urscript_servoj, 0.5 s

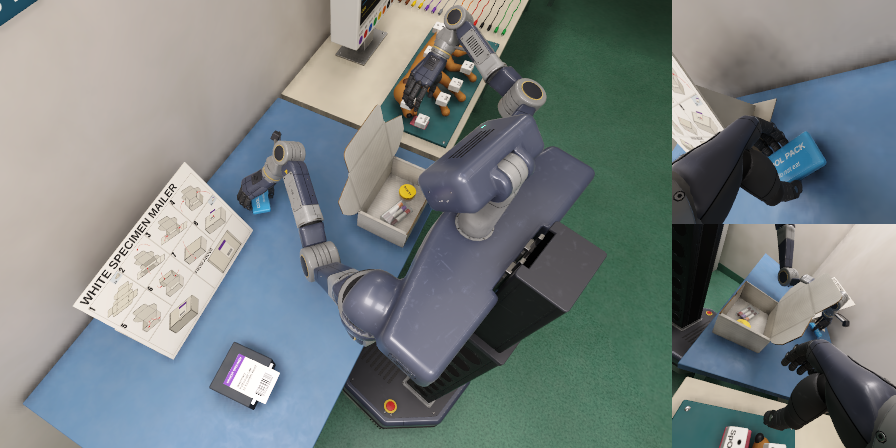R joints 70 88 -76 49 122 -113 -101, 431 -458 979, 0 10 -99, -3 99 10, 71, tips 15 4 125, 21 89 125, 4 90 125, -13 89 122, -27 92 108. L joints -19 52 -11 57 -28 -99 74, 620 87 838, 0 0 -100, -59 -81 0, 51, tips 16 -12 124, 21 -78 125, 4 -78 125, -13 -78 121, -27 -74 109. Torso joints 518. Base. Camera -31 426 1923, 33 -35 -88, -73 -69 0
servoj([1.2197, 1.5362, -1.3194, 0.8595, 2.1221, -1.9681, -1.7646]) # right
rq_move(68) # right
set_thumb([0.015, 0.004, 0.125]) # right
set_index([0.021, 0.089, 0.125]) # right
set_middle([0.004, 0.090, 0.125]) # right
set_ring([-0.013, 0.089, 0.122]) # right
set_little([-0.027, 0.092, 0.108]) # right
servoj([-0.3268, 0.9052, -0.1959, 0.9862, -0.4891, -1.7355, 1.2875]) # left
rq_move(119) # left
set_thumb([0.016, -0.012, 0.124]) # left
set_index([0.021, -0.078, 0.125]) # left
set_middle([0.004, -0.078, 0.125]) # left
set_ring([-0.013, -0.078, 0.121]) # left
set_little([-0.027, -0.074, 0.109]) # left
set_torso([0.518])
set_base([0.000, 0.000, 0.0000])

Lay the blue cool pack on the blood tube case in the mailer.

set_index([0.021, 0.090, 0.126]) # right
set_ring([-0.013, 0.090, 0.122]) # right
set_little([-0.027, 0.091, 0.108]) # right
servoj([-0.2454, 0.7712, -0.2408, 1.4708, -0.3631, -1.8144, 0.8065]) # left
rq_move(159) # left
set_thumb([0.015, -0.028, 0.123]) # left
set_index([0.021, -0.070, 0.124]) # left
set_middle([0.004, -0.074, 0.125]) # left
set_ring([-0.012, -0.076, 0.121]) # left
